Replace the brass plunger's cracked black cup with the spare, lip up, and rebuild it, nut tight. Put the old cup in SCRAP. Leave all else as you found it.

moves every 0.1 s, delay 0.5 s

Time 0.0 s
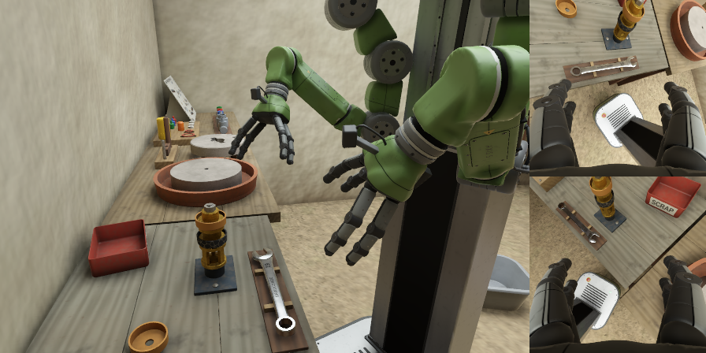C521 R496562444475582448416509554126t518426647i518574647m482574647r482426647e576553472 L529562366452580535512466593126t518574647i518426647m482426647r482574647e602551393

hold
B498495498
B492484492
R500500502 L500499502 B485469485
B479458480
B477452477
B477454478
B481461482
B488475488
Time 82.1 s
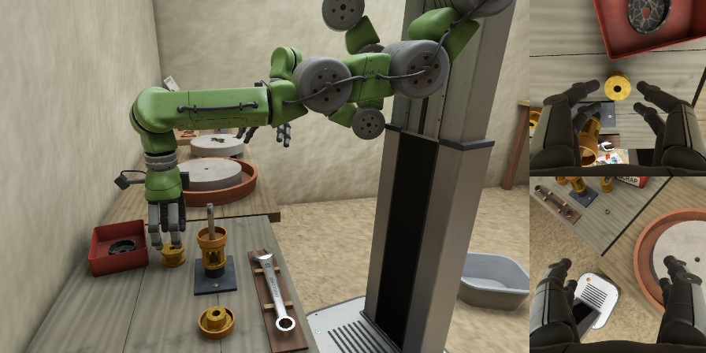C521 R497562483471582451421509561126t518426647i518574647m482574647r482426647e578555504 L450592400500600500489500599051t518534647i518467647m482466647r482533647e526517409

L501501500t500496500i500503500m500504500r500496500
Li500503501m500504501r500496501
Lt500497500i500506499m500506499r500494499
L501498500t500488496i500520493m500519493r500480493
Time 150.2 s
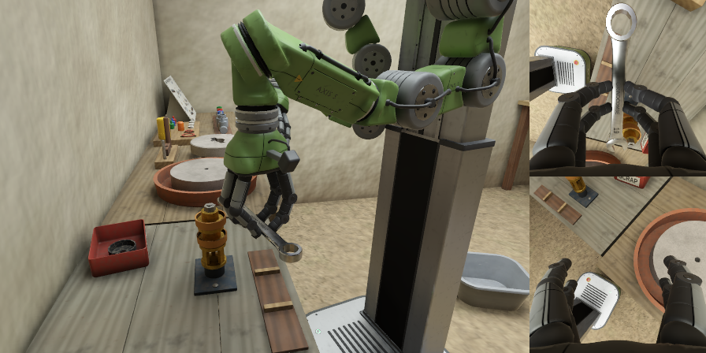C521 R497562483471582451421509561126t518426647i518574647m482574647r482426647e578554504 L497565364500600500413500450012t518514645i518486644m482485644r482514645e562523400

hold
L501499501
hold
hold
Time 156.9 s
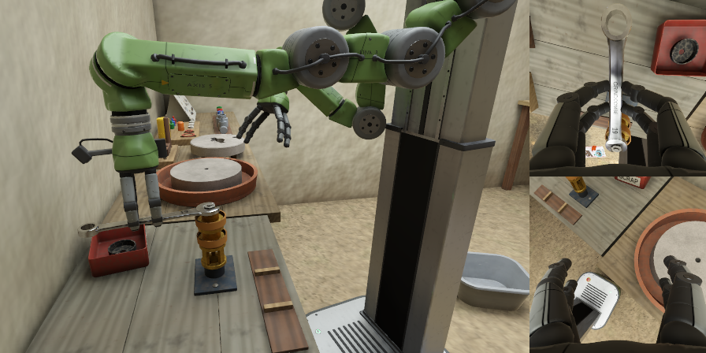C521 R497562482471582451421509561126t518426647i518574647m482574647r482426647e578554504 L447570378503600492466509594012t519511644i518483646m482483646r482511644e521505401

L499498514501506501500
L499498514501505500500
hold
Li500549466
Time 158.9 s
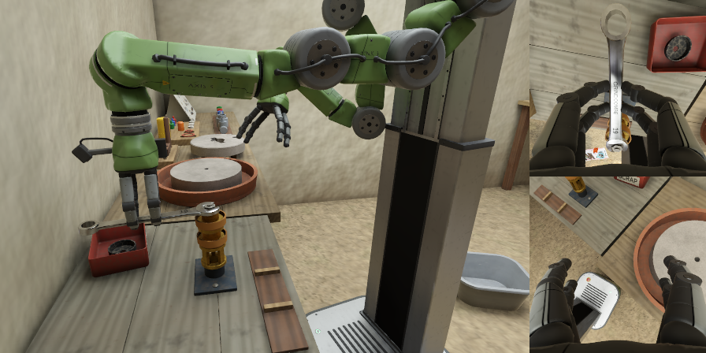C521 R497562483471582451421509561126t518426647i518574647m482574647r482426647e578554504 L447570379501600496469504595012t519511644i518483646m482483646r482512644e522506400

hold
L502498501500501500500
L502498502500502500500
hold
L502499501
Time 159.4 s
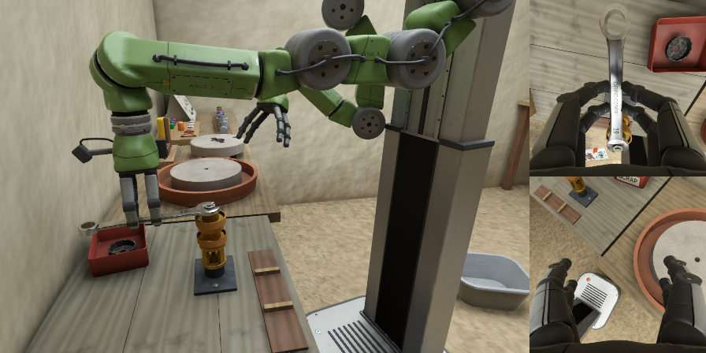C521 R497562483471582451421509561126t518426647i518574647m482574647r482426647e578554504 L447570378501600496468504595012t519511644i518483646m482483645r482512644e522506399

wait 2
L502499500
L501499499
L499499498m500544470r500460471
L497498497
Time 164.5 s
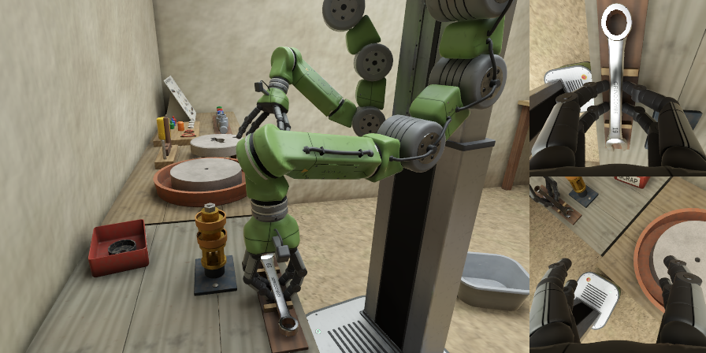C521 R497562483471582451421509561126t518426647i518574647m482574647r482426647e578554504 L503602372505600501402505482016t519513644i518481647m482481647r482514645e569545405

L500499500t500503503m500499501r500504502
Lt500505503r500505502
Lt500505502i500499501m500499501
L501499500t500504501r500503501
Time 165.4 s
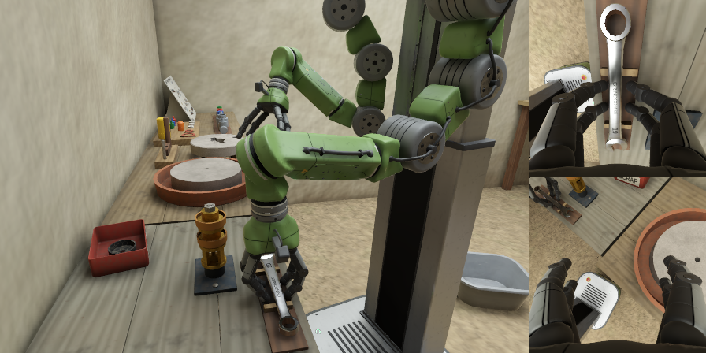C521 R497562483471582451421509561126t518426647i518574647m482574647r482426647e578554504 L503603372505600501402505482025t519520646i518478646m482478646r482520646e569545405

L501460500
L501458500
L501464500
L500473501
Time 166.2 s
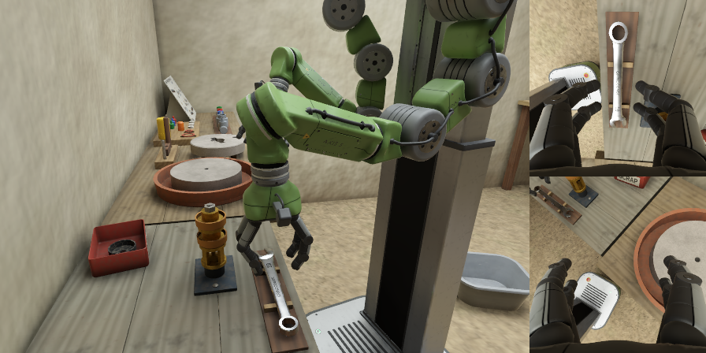C521 R497562483471582451421509561126t518426647i518574647m482574647r482426647e578554504 L503585372504600501402504482049t519532646i518467647m482467647r482533646e568538405

hold
hold
hold
hold
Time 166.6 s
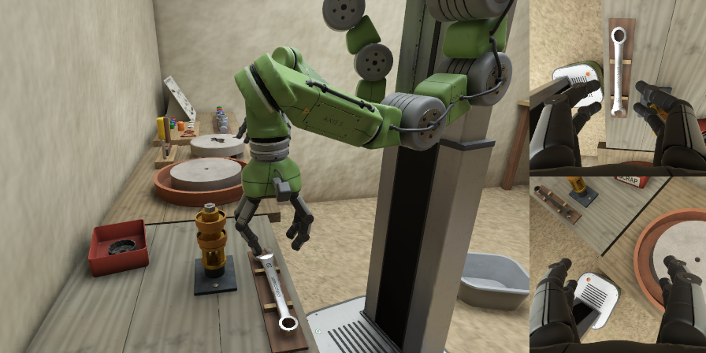C521 R497562483471582451421509561126t518426647i518574647m482574647r482426647e578554504 L503577372505600501402505482049t519532646i518467647m482467647r482533646e567534404

hold
hold
hold
hold
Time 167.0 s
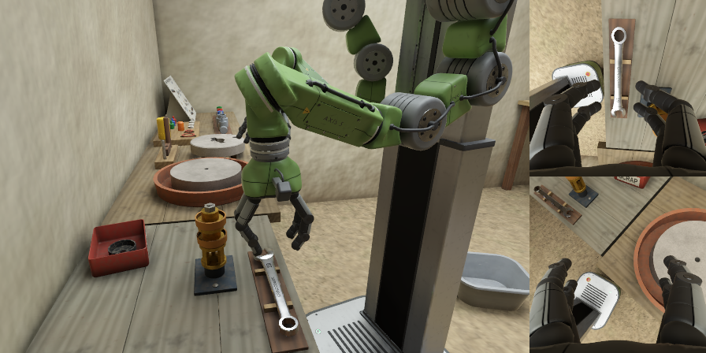C521 R497562483471582451421509561126t518426647i518574647m482574647r482426647e578554504 L503577372505600501402505482049t519532646i518467647m482467647r482533646e567534404

hold
hold
hold
hold
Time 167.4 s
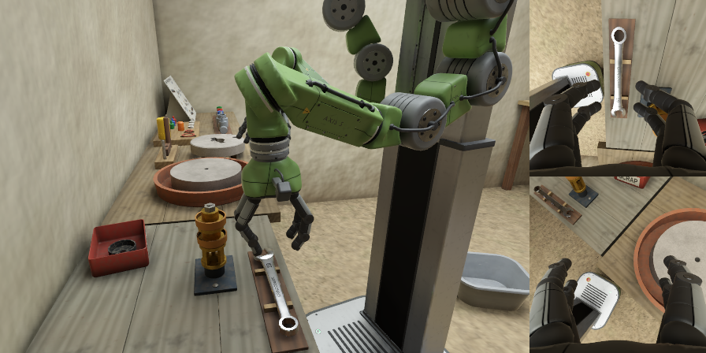C521 R497562483471582451421509561126t518426647i518574647m482574647r482426647e578554504 L503577372505600501402505482049t519532646i518467647m482467647r482533646e567534404

done
